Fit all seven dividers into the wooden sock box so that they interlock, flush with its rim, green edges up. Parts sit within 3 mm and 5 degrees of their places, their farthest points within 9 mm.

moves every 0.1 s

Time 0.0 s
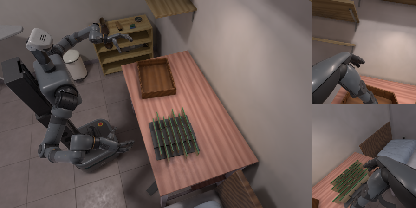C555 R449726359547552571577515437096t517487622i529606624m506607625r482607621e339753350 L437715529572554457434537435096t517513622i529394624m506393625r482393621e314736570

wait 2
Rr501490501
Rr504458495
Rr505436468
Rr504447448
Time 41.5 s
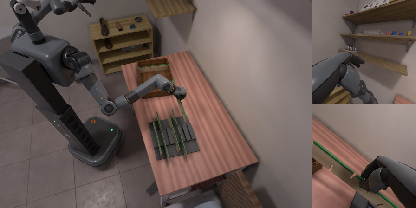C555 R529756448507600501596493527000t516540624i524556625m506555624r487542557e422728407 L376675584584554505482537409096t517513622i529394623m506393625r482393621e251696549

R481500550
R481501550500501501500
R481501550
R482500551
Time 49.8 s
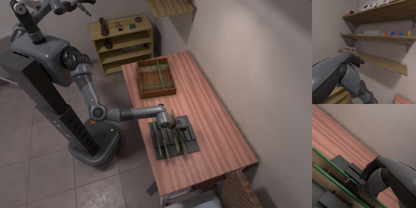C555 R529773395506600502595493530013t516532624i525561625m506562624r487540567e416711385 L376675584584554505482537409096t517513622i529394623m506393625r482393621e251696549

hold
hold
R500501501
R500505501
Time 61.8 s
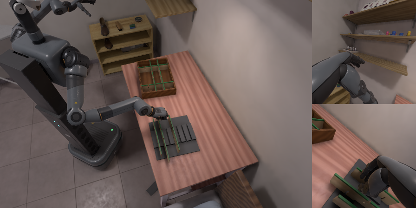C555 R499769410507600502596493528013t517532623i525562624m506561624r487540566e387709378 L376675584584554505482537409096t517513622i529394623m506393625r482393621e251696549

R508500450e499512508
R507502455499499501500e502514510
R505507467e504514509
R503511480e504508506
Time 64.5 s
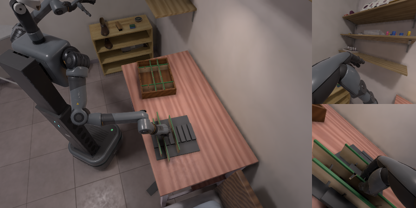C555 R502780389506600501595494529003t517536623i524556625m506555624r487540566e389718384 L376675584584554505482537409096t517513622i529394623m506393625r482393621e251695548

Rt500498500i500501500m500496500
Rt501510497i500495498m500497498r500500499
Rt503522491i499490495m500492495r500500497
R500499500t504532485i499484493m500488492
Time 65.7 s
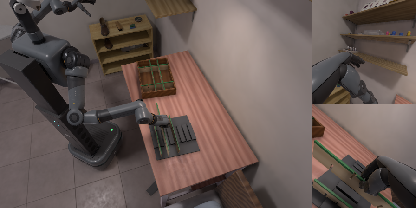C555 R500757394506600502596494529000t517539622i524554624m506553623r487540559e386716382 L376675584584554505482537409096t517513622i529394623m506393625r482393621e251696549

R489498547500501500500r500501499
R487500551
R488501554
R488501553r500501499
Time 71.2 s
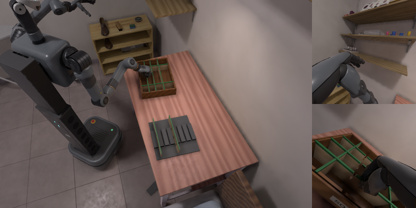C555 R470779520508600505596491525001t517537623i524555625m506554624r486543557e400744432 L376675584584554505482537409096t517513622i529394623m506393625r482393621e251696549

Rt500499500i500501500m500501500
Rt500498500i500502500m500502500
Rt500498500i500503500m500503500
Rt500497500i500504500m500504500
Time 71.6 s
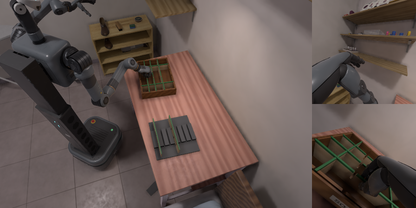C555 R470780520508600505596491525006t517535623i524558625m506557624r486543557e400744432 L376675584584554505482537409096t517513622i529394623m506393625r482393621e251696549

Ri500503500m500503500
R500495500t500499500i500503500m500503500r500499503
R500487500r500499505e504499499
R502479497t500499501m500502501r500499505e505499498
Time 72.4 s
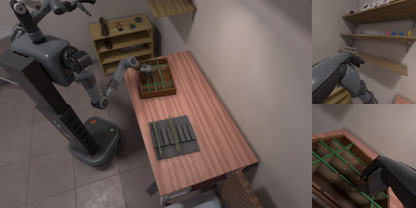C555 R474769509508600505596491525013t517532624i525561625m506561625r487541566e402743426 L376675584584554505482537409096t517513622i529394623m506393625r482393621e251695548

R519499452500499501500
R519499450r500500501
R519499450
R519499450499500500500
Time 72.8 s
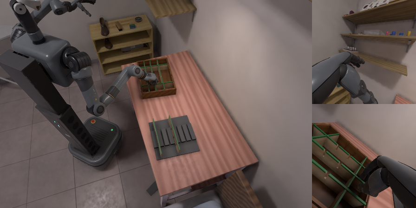C555 R483769487507600504596492526013t517532624i525561625m506561625r487540567e399738411 L376675584584554505482537409096t517513622i529394623m506393625r482393621e251696549

R520499450
R520500450
R520500450e498482472
R520499450499500500500
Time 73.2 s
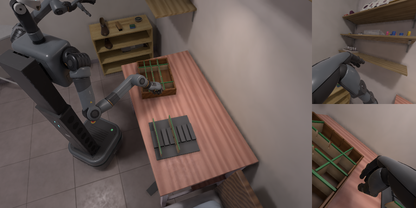C555 R492769464507600503596492526013t517532624i525561625m506561625r487540567e397731399 L376675584584554505482537409096t517513622i529394623m506393625r482393621e251696549

R519499450
R519499450
R520499450
R520499449500499500500
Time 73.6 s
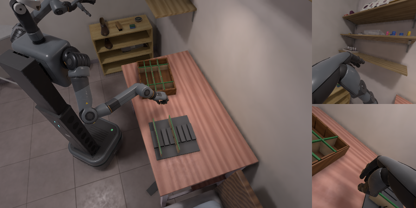C555 R501769442507600503596492527013t517532624i525561625m506561625r487540567e397723389 L376675584584554505482537409096t517513622i529394623m506393625r482393621e251696549

R519499450
R519498450499500500500
R520498450
R520499450
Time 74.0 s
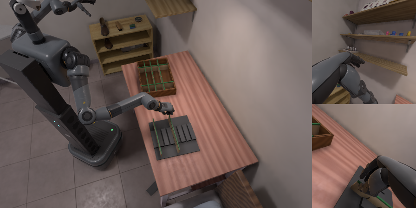C555 R509769420507600502596493528013t517532624i525561625m506561625r487540567e399714382 L376675584584554505482537409096t517513622i529394623m506393625r482393621e251696549

R519499450
R519499451499500500500
R518500452
R515503461e511497501
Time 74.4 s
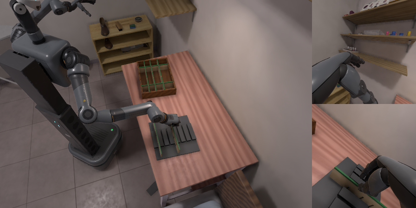C555 R518769398506600501596494528013t517532624i525561625m506561625r487540567e405705377 L376675584584554505482537409096t517513622i529394623m506393625r482393621e251696549

R510508473e508508506
R505511486e505508506
R502509495
R500506500
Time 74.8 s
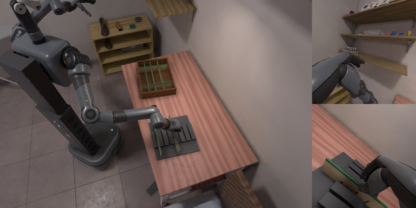C555 R520773393506600501596494528013t517532624i525561625m506561625r487540567e407708380 L376675584584554505482537409096t517513622i529394623m506393625r482393621e251695549

hold
hold
R500500500
hold
R500502500500499500500
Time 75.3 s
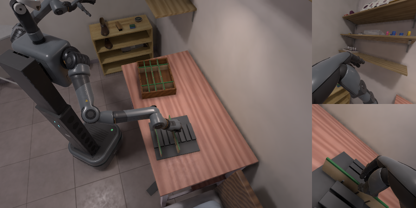C555 R520774393506600501596493528013t517532624i525561625m506561625r487540567e407708380 L376675584584554505482537409096t517513622i529394623m506393625r482393621e251696549

R499507500
R498511500500499501500
R498513500
R500511500
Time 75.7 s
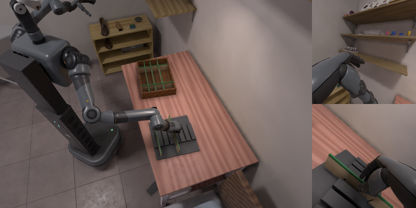C555 R519779393505600501595494530013t517532624i525561625m506561625r487540567e408709381 L376675584584554505482537409096t517513622i529394623m506393625r482393621e251696549

R500509500
R500505500
R500502500
hold
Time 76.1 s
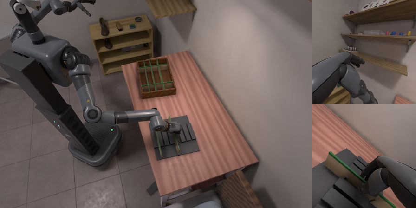C555 R519781393506600501595494530013t517532624i525561625m506561625r487540567e408710382 L376675584584554505482537409096t517513622i529394623m506393625r482393621e251696549

hold
hold
Rt500505500i500496500m500496500
Rt500506500i499495500m500495500
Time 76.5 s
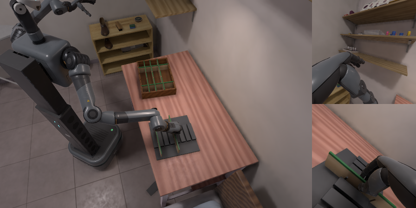C555 R519781393506600501595494530009t517534624i525560625m506559625r487540567e408710382 L376675584584554505482537409096t517513622i529394623m506393625r482393621e251696549

Ri499494500m500495500
Rt500506500i499494500m500494500
R500497500t500501500i500499500m500495500
R500490500t501509497i500495498m500496498r500500499
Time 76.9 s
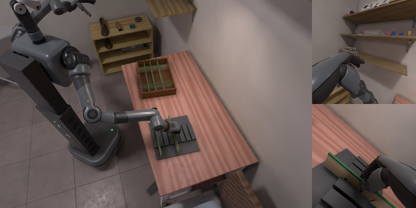C555 R519780393505600501595494530002t517536625i524556625m506554626r487540567e408710381 L376675584584554505482537409096t517513622i529394623m506393625r482393621e251696549

R500479500t503522491i499490495m500492495r500500497
R500465501t504532484i499484493m500488492
R499456503t504531484i499484493m500487492r500500497
R498456506500501500500t505531485i499483493m500486492r500500497e493497496
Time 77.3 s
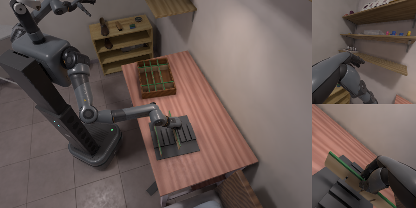C555 R519764394506600501595494529000t516540623i524556625m506555624r487541563e406705378 L376675584584554505482537409096t517513622i529394623m506393625r482393621e251696549

R497464512500504500500t505530485r500500497e492506501
R494480525500510500500m500485492r500500497
R492493537500514501500r500500497
R490500545500517500500
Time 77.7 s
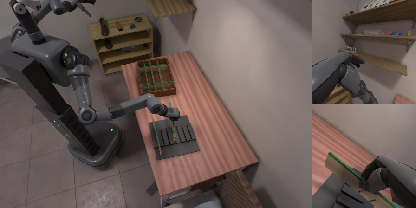C555 R516756406506600500599495513000t516540623i524556625m506555624r487541560e403710380 L376675584584554505482537409096t517513622i529394623m506393625r482393621e251696549

R489501548500518500500r500501497
R489501549500519500500
R490501549500519500500
R490500549500519500500r500501499
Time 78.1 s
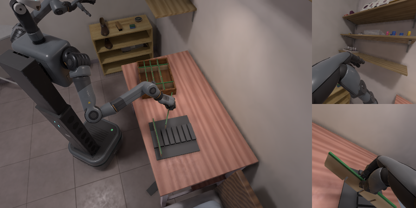C555 R511756428506600499599494484000t516540623i524556625m506555624r487542557e404722390 L376675584584554505482537409096t517513622i529394623m506393625r482393621e251696549

R490500549500519500500
R490500548500518499500
R489500548499518500500
R489500548499519500500
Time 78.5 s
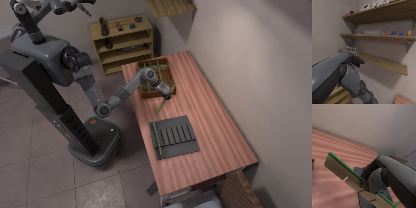C555 R506756449506600497590494456000t516540623i524556625m506555624r486542557e412731404 L376675584584554505482537409096t517513622i529394623m506393625r482393621e251696549

R490500548500519500500
R490501548500518500500e521511545
R489501548500518500500e520508547
R489500548500519500500e517505551
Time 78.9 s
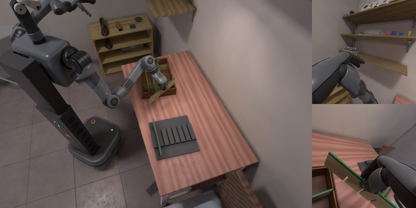C555 R501756471505600496573494432000t516540623i524556625m506555624r486542557e420737424 L376675584584554505482537409096t517513622i529394623m506393625r482393621e251696549

R490500548500519500500e510505560
R490500548500519500500e492508578
R489501549500518500500e480503589
R488501550500518500500e479492585
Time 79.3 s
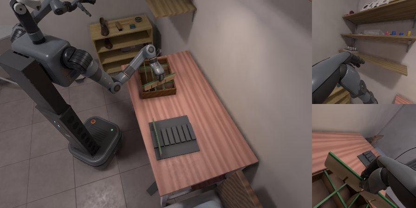C555 R497756492503600495551494414000t516540623i524556625m506555624r486542557e419739457 L376675584584554505482537409096t517513622i529394623m506393625r482393621e251696549

R488501549500518500500e484481575
R489501546500518500500e489474565
R491502541500516500500e494472552
R493505530500511500500e498479533
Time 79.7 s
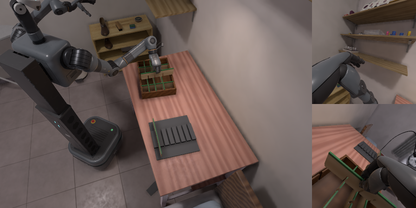C555 R492757511501600494527494404000t516540623i524556625m506554624r486542557e414728486 L376675584584554505482537409096t517513622i529394623m506393625r482393621e251696549

R495506518500506499500e500488516
R498506507
R500504501501501500500
hold
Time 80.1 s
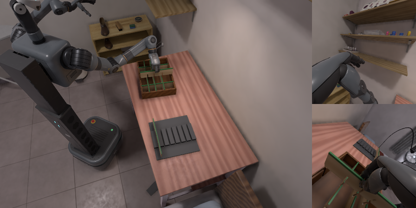C555 R491759514501600494523494403000t516540623i524556625m506555624r486542557e413725490 L376675584584554505482537409096t517513622i529394623m506393625r482393621e251696549

R501500500
hold
hold
R496505500499499499500
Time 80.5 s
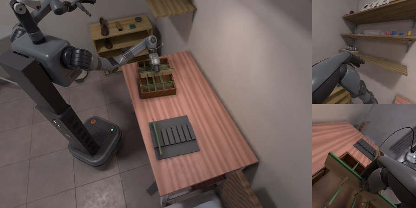C555 R492759514502600494523494403000t516540623i524556625m506555624r486542557e414725490 L376675584584554505482537409096t517513622i529394623m506393625r482393621e251696549

R493509500498499498500
R495509501498499498500
R498506501t506530485i499482492
R499506500
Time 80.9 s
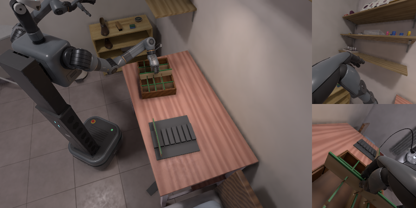C555 R490763515504600492525491403000t517540623i524555625m506554624r486542557e412727489 L376675584584554505482537409096t517513622i529394623m506393625r482393621e251696549

R500506499
R500507499
R500508499
R500507499
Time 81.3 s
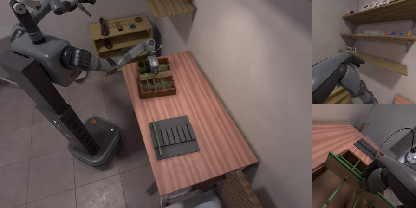C555 R490765515504600492524491403000t517539623i524555625m506554624r486542557e412727489 L376675584584554505482537409096t517513622i529394623m506393625r482393621e251696549

hold
R500502499
hold
R500503499
R500508499501501502500
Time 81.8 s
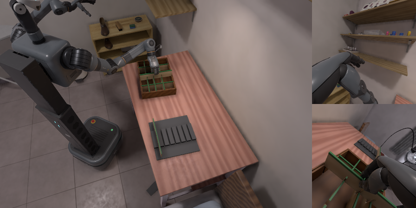C555 R490765515504600492525491403000t517539623i524555625m506554624r486542557e411727489 L376675584584554505482537409096t517513622i529394623m506393625r482393621e251696549

R500514499
R500520499
R499525499500500501500
R499527499
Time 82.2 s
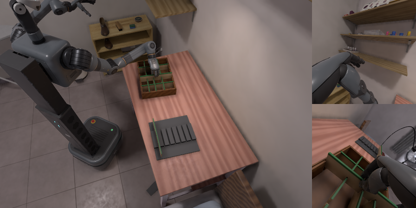C555 R490772515503600493524492403000t517539623i524555625m506554624r486542557e412727488 L376675584584554505482537409096t517513622i529394623m506393625r482393621e251696549

R499525499500500501500
R499521499
R499517498
R499511498
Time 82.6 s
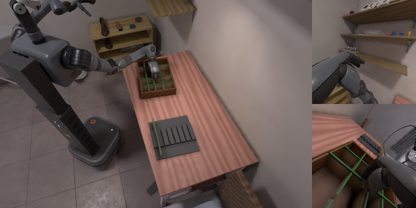C555 R490779515502600493524492403000t517539623i524555625m506554624r486542557e413727488 L376675584584554505482537409096t517513622i529394623m506393625r482393621e251696549

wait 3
Rt502516494i499491496m500493496
R499505499t501500500i500499500m500499500
Rt500499500i500501500m500501500
Rt500499500i500502500m500502500
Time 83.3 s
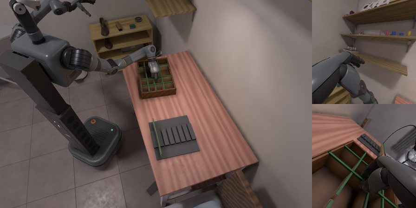C555 R490780515502600493524492403002t517537624i524556625m506555624r486542557e413727488 L376675584584554505482537409096t517513622i529394623m506393625r482393621e251696549

Rt500499500i500502500m500502500
Rt500498500i500503500m500503500
R500500499t500495500i500505500m500505500r500499504
R500498499r500499505
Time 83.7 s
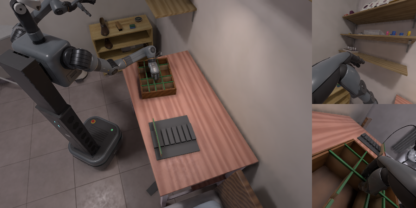C555 R490781514502600493524492403008t517535624i525559625m506558624r487542557e413727488 L376675584584554505482537409096t517513622i529394623m506393625r482393621e251696549

R500490500i500502500r500499505
R500482499t500499500r500499505
R500475494500498500500r500499505
R500473486500494500500
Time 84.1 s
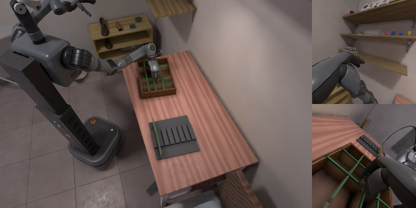C555 R490774513502600493525493403013t517532624i525561625m506561624r487540564e411728487 L376675584584554505482537409096t517513622i529394623m506393625r482393621e251696549

R501482472500489500500
R501492459500485500500r500500501
R501498451499483500500e485527454
R501500450499482500500e486524449
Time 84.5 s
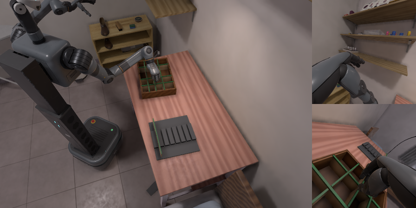C555 R490768497503600493545493411013t517532624i525561625m506561624r487540566e404738473 L376675584584554505482537409096t517513622i529394623m506393625r482393621e251696549

R501501450500481501500
R502500449500482501500e485515448
R501499449500482500500e487511443
R501499449500482500500e488505437
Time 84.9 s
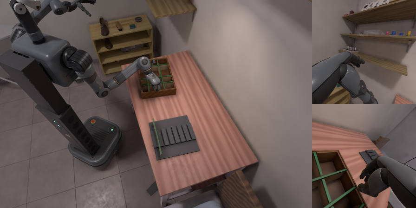C555 R491769474505600495568493427013t517532624i525561625m506561624r487540567e397745450 L376675584584554505482537409096t517513622i529394623m506393625r482393621e251696549

R501500449500482500500e492498429
R502500448500482500500e495490421
R501500448500482501500e495479418
R500500448500482501500e489473427
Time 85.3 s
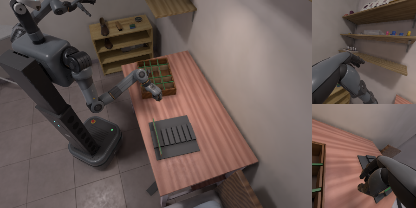C555 R491769452506600496586493449013t517532624i525561625m506561624r487540567e394741416 L376675584584554505482537409096t517513622i529394623m506393625r482393621e251696549

R500500449500482501500e481472443
R501500449501482500500e477472454
R501499448501482500500e476472462
R501499448500482500500e478473469
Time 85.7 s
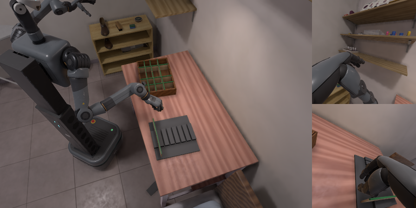C555 R492769429506600498597493475013t517532624i525561625m506561624r487540567e385728394 L376675584584554505482537409096t517513622i529394623m506393625r482393621e251696549

R501500448500482500500e482469469
R501500448501482501500e486470473
R502499448501482501500e489478483
R502499449500482500500e492484489
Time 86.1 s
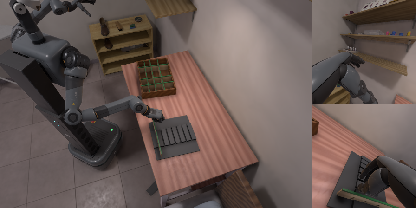C555 R493769407506600500600494503013t517532624i525561625m506561624r487540567e379716383 L376675584584554505482537409096t517513622i529394623m506393625r482393621e251696549

R501500451500483500500e497488491
R501501456500484500500e502493494
R501506468500488500500e504501500
R500511481500493500500e504507505
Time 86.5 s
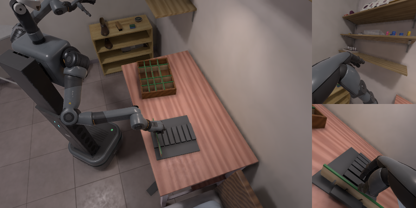C555 R493770388506600501596494526013t517532624i525561625m506561624r487540567e379713381 L376675584584554505482537409096t517513622i529394623m506393625r482393621e251696549

R500511492500497500500e502510507
R500508499500499500500e501509507
Re500506504
hold
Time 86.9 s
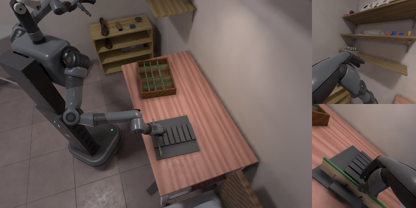C555 R493773386506600501595493529013t517532624i525561625m506561624r487540567e380716383 L376675584584554505482537409096t517513622i529394623m506393625r482393621e251696549

hold
hold
R498505501
R497509501
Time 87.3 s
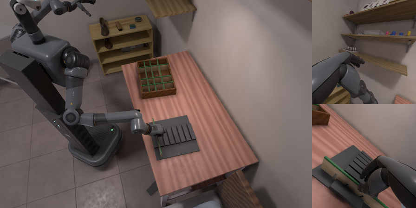C555 R493775386506600501595494529013t517532624i525561625m506561624r487540567e380717383 L376675584584554505482537409096t517513622i529394623m506393625r482393621e251696549

R498511501
R500512500
R500511500
R500508500
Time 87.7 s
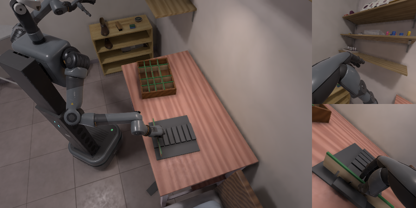C555 R492780386506600501595494529013t517532624i525561625m506561624r487540567e380718385 L376675584584554505482537409096t517513622i529394623m506393625r482393621e251696549

R500504500
hold
hold
Rt500503500i500497500m500498500
Rt500506500i499494500m500496500
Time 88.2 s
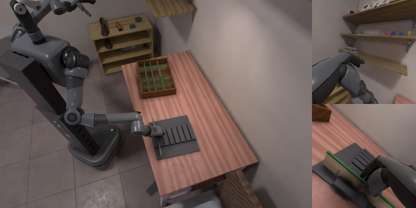C555 R492780386506600501595494529011t517533624i525560625m506560624r487540567e380719385 L376675584584554505482537409096t517513622i529394623m506393625r482393621e251696549

Rm500496500
Rt500505500i499494500m500495500
Rm500495500
Rt500500499i500499499m500495500
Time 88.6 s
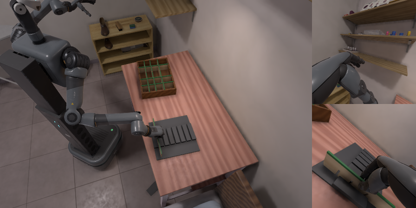C555 R492780386506600501595494529003t517536624i524556626m506555625r487540567e380719385 L376675584584554505482537409096t517513622i529394623m506393625r482393621e251696549

Rt500503499i500496499m500500499
Rt502515495i499491497m500496497r500500499
Rt503527489i499486495m500491495r500500497
Rt505534484i499482492m500487493
